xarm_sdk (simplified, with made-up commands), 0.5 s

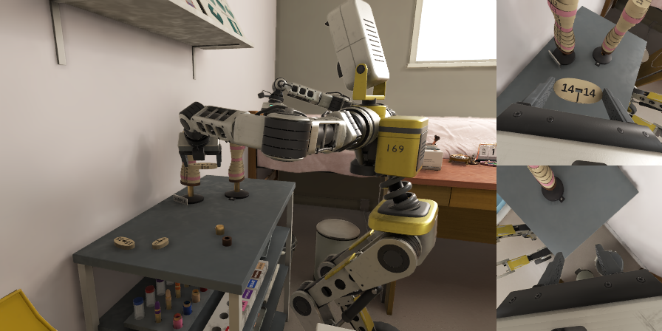R 521 -167 239, 6 33 -94, 98 -17 0, 60. L 420 363 189, 44 -55 -71, -78 -63 0, 89. Base. Camera -234 1014 391, 58 -78 -23, -81 -59 0
right.set_servo_cartesian([520.7, -167.2, 238.7, -179.9, -19.8, 80.0])
right.set_gripper_position(461)
left.set_servo_cartesian([420.3, 362.9, 188.6, -179.9, -44.6, -51.3])
left.set_gripper_position(687)
base.move(0.0, 0.0, 0.0)

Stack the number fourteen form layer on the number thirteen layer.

right.set_servo_cartesian([520.9, -167.4, 238.6, -179.9, -19.8, 80.0])
left.set_servo_cartesian([435.3, 301.0, 259.0, -179.9, -44.7, -30.4])
left.set_gripper_position(674)
base.move(0.0, 0.1, 0.0)
